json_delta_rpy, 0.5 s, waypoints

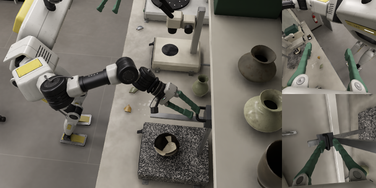R 864 -507 455, 85 -22 -48, -49 0 -87, 29. L 400 78 458, -34 -83 -44, -75 52 -41, 124. Camera 725 -1136 1465, -7 57 -82, 99 11 0

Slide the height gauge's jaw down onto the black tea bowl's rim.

{"right": {"position": {"x": 16.2, "y": -3.6, "z": -8.3}, "rotation": {"roll": 0.0, "pitch": -0.3, "yaw": 0.1}}, "left": {"position": {"x": -0.7, "y": 0.1, "z": 0.3}}}
